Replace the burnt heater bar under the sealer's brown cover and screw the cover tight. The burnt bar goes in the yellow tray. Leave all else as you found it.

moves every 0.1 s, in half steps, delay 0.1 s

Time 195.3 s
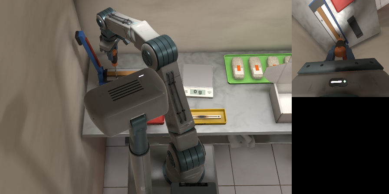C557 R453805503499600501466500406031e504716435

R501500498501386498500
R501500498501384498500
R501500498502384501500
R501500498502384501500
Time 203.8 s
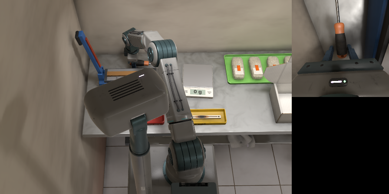C557 R473864538500599511493511401045e507755467

R500506496
R500484496
R500454496
R501422498
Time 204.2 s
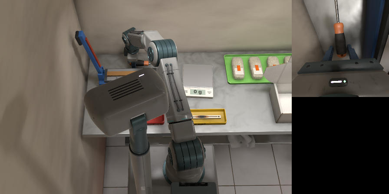C557 R473862538500599510494510401046e507755467

R501406498
R500400500
R500400500
R500420500
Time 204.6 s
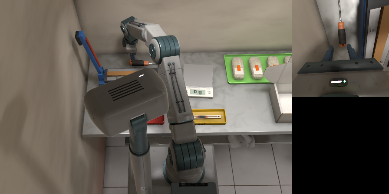C557 R473843538500599511494511401046e509745463

R500446500
R500476500
hold
hold
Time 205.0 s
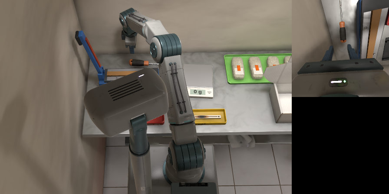C557 R472833538501599511494511401046e510739460

hold
hold
hold
hold
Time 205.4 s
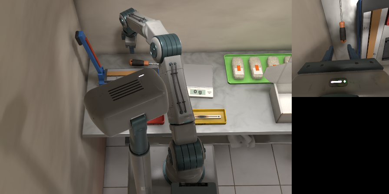C557 R473833538501599511494511401046e510740460

hold
hold
hold
hold
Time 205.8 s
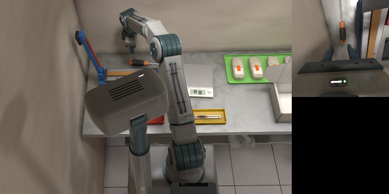C557 R473833538501599511494511401046e510740460

done
